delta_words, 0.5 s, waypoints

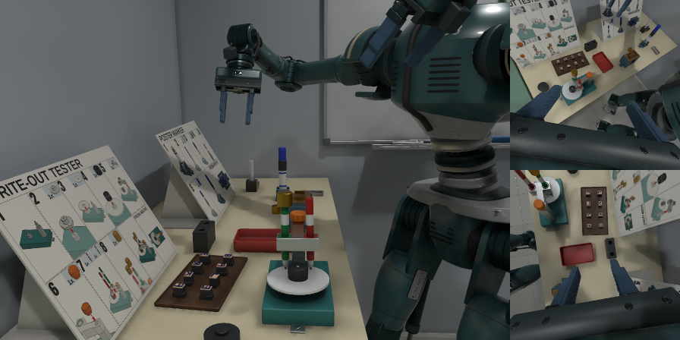R -50 90 1049, -11 94 -34, -99 -10 4, 50. L 213 -26 683, -43 74 51, 77 1 64, 110. Base. Camera 402, -1 20 98, 100 3 0

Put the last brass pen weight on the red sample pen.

R right 20 down 33 away 119 tipaway 7 ccw 13 L right 0 tipaway 0 B500500500
